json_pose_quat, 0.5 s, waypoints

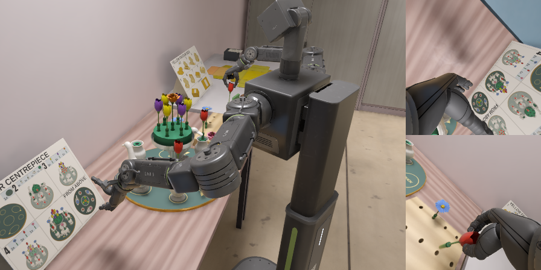R 573 -412 212, 1 0 -100, 92 38 1, 23, tips 13 19 104, 20 54 105, 5 57 105, -8 34 52, -18 33 47. L 359 542 166, 96 17 -22, 21 3 98, 81, tips 13 12 103, 17 -91 104, 4 -92 105, -11 -92 102, -23 -90 84. Base. Camera -456 1015 864, 57 -67 -48, -75 -66 3
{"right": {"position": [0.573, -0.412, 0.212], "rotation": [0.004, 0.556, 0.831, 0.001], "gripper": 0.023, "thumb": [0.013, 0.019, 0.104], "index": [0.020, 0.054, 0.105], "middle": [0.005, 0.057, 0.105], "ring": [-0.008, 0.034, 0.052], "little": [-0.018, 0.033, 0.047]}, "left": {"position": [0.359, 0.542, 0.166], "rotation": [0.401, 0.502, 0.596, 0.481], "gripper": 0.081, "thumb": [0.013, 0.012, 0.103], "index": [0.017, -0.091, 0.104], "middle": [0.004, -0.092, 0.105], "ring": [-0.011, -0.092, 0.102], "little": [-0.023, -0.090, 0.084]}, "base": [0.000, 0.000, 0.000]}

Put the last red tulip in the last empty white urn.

{"right": {"position": [0.601, -0.338, 0.321], "rotation": [0.002, 0.556, 0.832, -0.003], "gripper": 0.007, "thumb": [0.012, 0.024, 0.104], "index": [0.020, 0.050, 0.104], "middle": [0.005, 0.055, 0.104], "ring": [-0.008, 0.035, 0.050], "little": [-0.018, 0.034, 0.046]}, "left": {"middle": [0.004, -0.091, 0.105], "ring": [-0.010, -0.092, 0.101], "little": [-0.023, -0.090, 0.085]}}
